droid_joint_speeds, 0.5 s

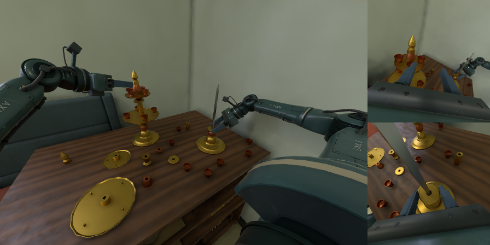R joints 68 98 -72 84 -43 63 -68, 428 -522 113, 53 50 -68, 68 -73 0, 51. L joints 88 -3 -50 53 -88 49 -27, 615 -180 348, 31 -92 -24, -95 -32 2, 60. Torso joints 266. Base. Head -39 29. Camera 100 -57 441, 68 -55 -48, -63 -78 0

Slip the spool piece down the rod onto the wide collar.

[0.04, 0.06, 0.10, 0.00, -0.02, 0.13, 0.05, 0.42, 0.00, 0.01, 0.00, 0.01, 0.00, 0.00, 0.01, 0.46, 0.000, 0.000, 0.000, 0.000, 0.00, 0.00]
